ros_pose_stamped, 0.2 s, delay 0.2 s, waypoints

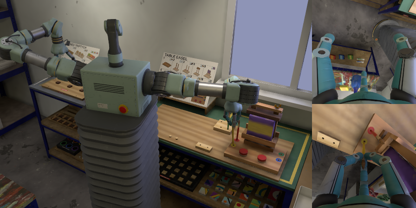R 314 -527 182, -1 -10 -100, -24 -97 10, 3, tips 0 -11 146, 8 4 146, -8 4 146. L 243 459 441, 0 0 -100, 48 -88 0, 142, tips 0 82 147, 71 -41 147, -71 -41 147. Base. Camera -1136 -600 1131, 81 29 -50, 32 -95 -3
right_pose: {position: {x: 0.3142, y: -0.5271, z: 0.1817}, orientation: {x: 0.992, y: -0.120, z: -0.002, w: 0.048}}
right_gripper: {position: 0.0033}
right_thumb: {thumb_x: 0.0000, thumb_y: -0.0112, thumb_z: 0.1459}
right_index: {index_x: 0.0077, index_y: 0.0042, index_z: 0.1461}
right_middle: {middle_x: -0.0079, middle_y: 0.0044, middle_z: 0.1462}
left_pose: {position: {x: 0.2429, y: 0.4592, z: 0.4409}, orientation: {x: 0.969, y: 0.246, z: -0.001, w: 0.002}}
left_gripper: {position: 0.1421}
left_thumb: {thumb_x: 0.0000, thumb_y: 0.0820, thumb_z: 0.1466}
left_index: {index_x: 0.0711, index_y: -0.0410, index_z: 0.1465}
left_middle: {middle_x: -0.0711, middle_y: -0.0410, middle_z: 0.1466}
base: {forward: 0.0000, left: 0.0000, turn_left: 0.000}

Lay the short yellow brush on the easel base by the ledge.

right_pose: {position: {x: 0.3124, y: -0.5285, z: 0.1819}, orientation: {x: 0.992, y: -0.120, z: -0.004, w: 0.044}}
right_gripper: {position: 0.0000}
right_thumb: {thumb_x: 0.0000, thumb_y: -0.0017, thumb_z: 0.1412}
right_index: {index_x: -0.0044, index_y: -0.0035, index_z: 0.1381}
right_middle: {middle_x: 0.0047, middle_y: -0.0023, middle_z: 0.1383}
left_pose: {position: {x: 0.2430, y: 0.4595, z: 0.4407}, orientation: {x: 0.969, y: 0.246, z: -0.001, w: 0.002}}
